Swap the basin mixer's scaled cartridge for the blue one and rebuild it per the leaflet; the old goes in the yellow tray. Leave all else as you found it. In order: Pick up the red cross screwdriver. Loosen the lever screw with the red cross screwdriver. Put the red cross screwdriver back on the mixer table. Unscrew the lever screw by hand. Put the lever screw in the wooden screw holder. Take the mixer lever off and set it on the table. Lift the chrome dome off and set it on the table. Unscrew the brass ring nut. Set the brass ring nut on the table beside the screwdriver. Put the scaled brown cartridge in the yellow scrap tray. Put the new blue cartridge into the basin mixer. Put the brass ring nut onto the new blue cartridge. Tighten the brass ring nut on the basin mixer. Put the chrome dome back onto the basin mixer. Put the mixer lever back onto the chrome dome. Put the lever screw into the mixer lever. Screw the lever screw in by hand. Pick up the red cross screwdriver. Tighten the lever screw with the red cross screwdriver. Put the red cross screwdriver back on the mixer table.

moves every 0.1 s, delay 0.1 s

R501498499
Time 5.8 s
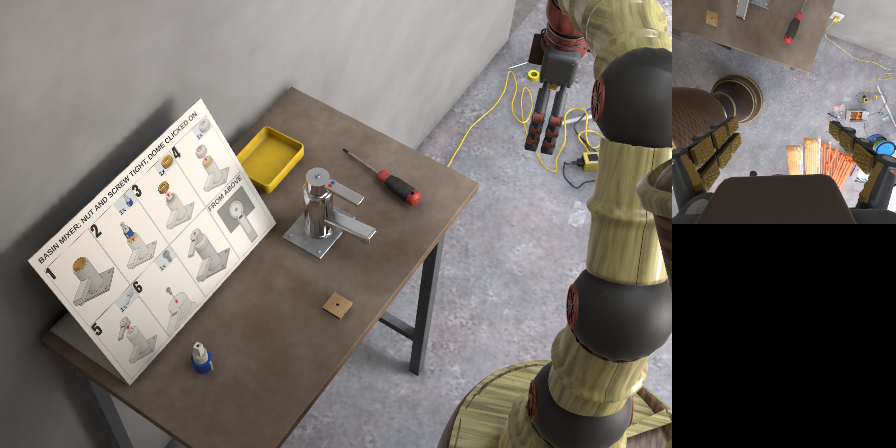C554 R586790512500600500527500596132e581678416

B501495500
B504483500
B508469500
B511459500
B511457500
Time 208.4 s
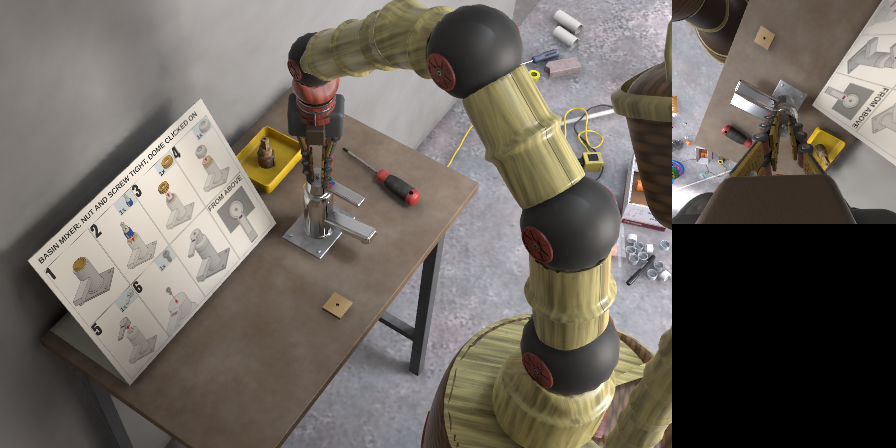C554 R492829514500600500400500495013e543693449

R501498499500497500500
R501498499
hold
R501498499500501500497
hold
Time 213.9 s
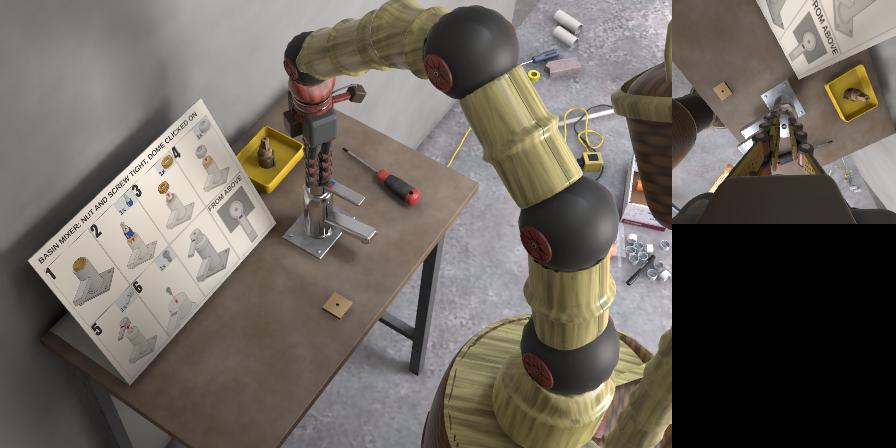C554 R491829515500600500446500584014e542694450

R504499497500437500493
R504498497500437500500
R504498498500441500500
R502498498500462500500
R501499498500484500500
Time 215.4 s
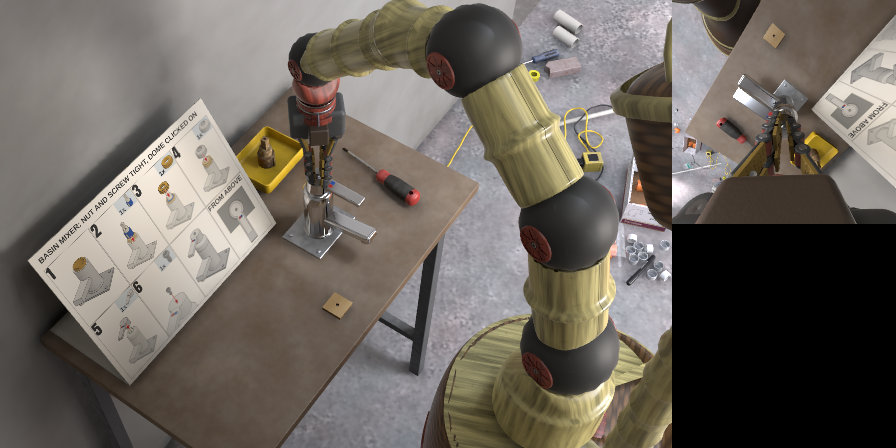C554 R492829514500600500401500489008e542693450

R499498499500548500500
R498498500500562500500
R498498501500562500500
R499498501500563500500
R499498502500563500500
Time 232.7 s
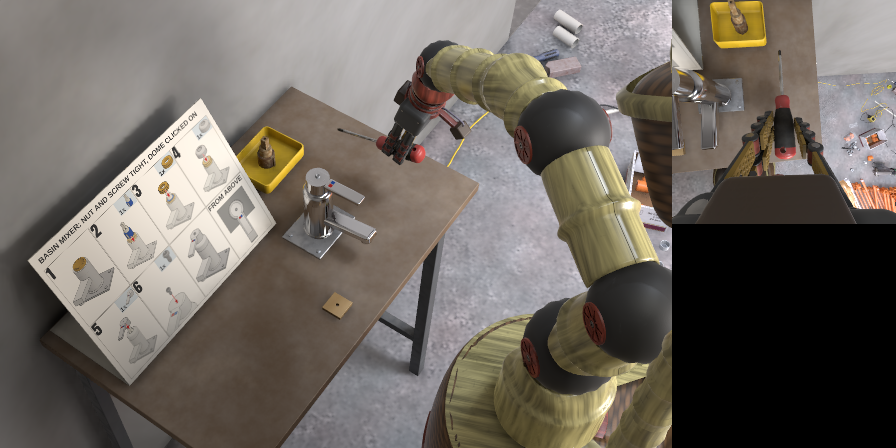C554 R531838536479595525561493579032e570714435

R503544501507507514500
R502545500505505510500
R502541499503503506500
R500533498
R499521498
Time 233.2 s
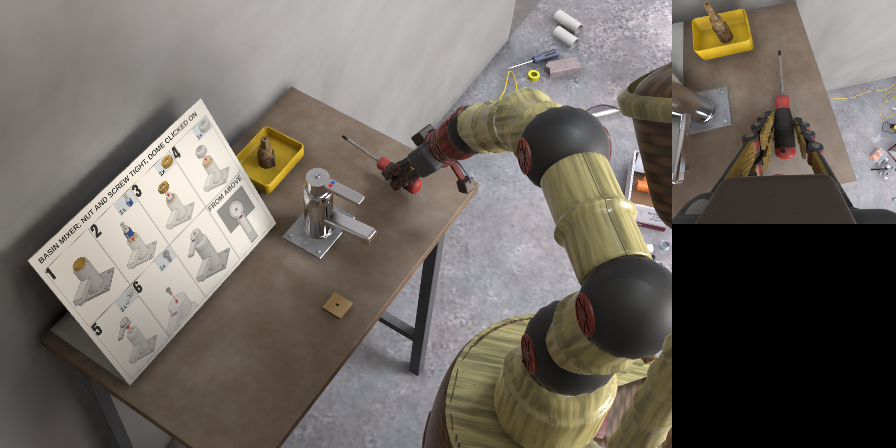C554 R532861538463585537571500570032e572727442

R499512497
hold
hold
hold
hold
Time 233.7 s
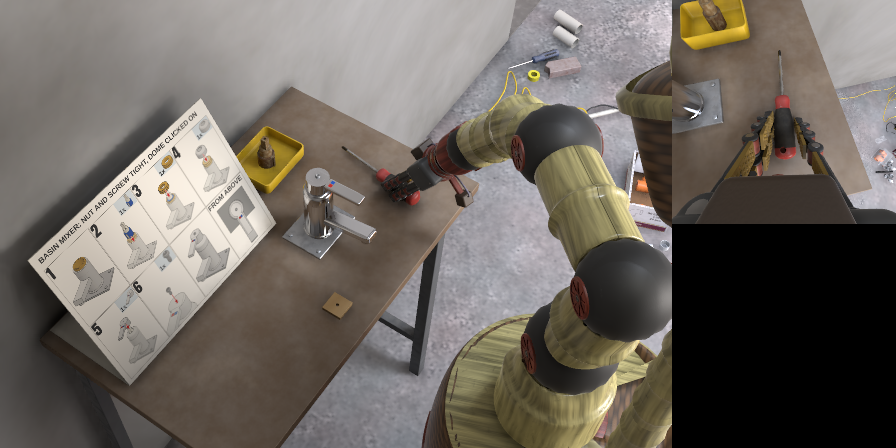C554 R532866537463585537571500570032e571728444

R500499499
hold
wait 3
R500497498
hold
hold
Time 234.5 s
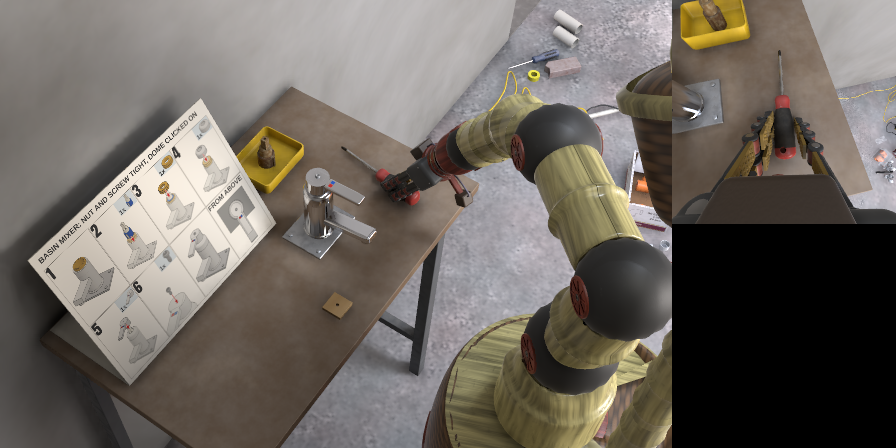C554 R532867537463585537571500570032e571729444

hold
R500499499500500500516
hold
hold
hold
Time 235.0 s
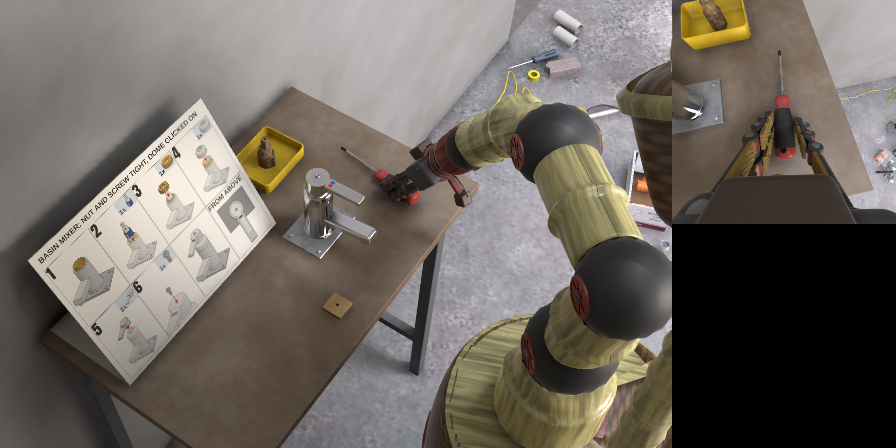C554 R531867537463585537571500570032e571728444

R501498499
R501498499
hold
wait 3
R501491499
R501483499500500500532
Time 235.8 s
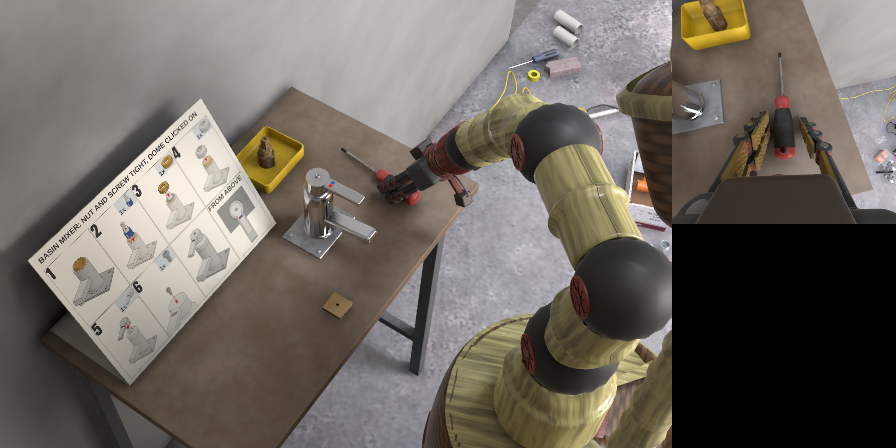C554 R532866537463585537571500570048e571728444

R501467499
R501456498499500499500
R502448497495500496500
R504447495491500492500
R508447494489499490500
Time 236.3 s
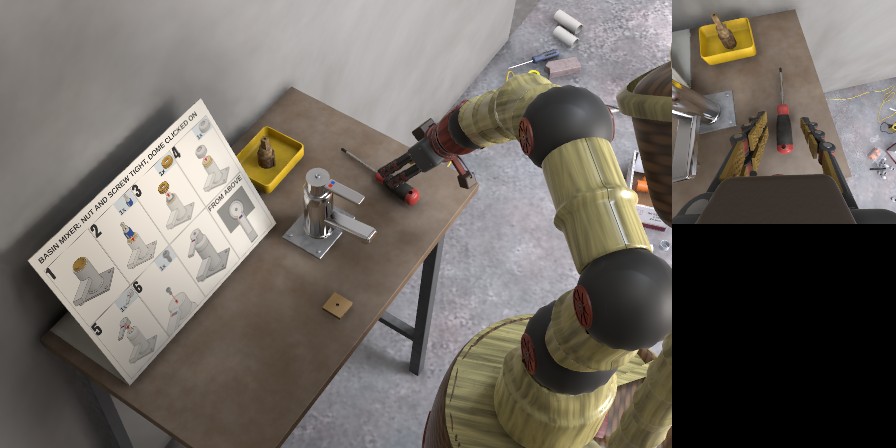C554 R532850536465586536571500570058e571714441

R513449491489500490500
R520458486490500491500
R523468483492500492500
R521482485495500495500
R514491490
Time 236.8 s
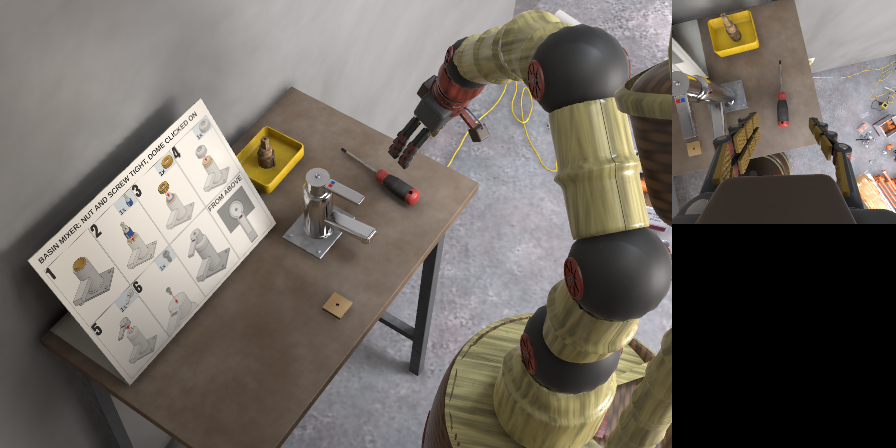C554 R539829532478595522571500571081e571693440

R508498494
hold
R501499498
hold
hold
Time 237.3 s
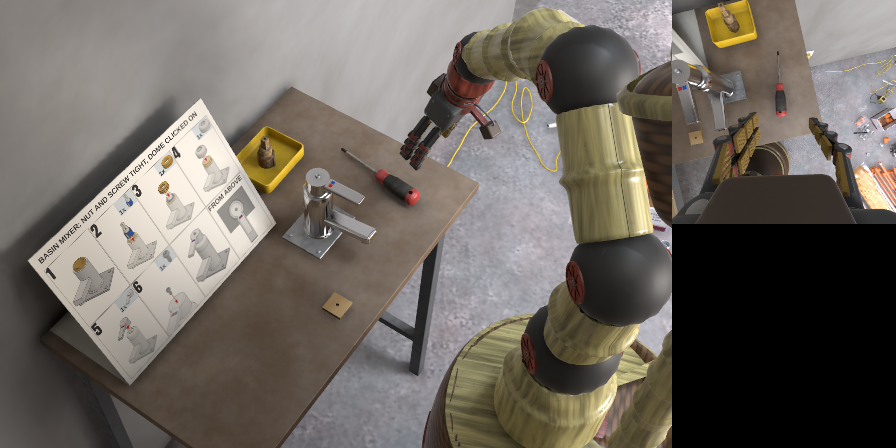C554 R542827529480596520571500570081e572691438

hold
hold
hold
hold
hold
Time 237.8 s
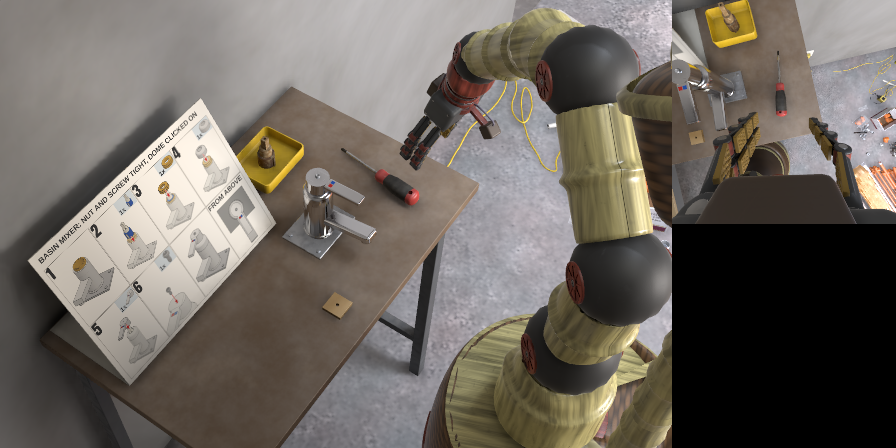C554 R542827529480596520571500570081e572691438

hold
hold
hold
hold
hold
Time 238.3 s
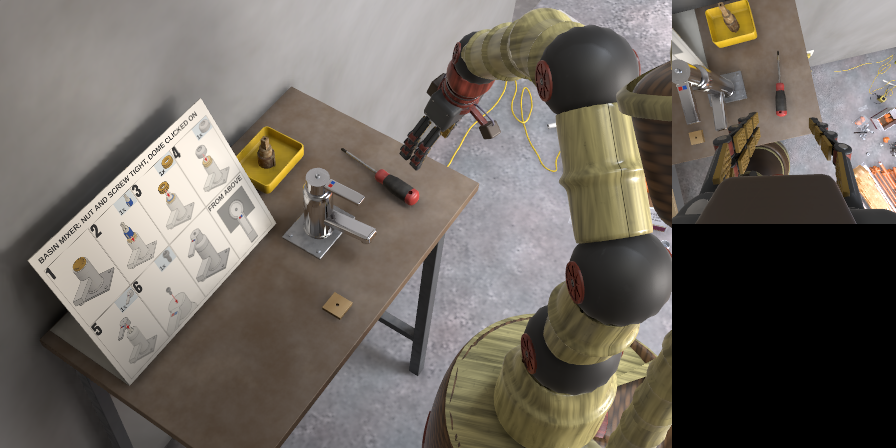C554 R542827529480596520571500570081e572691438

done
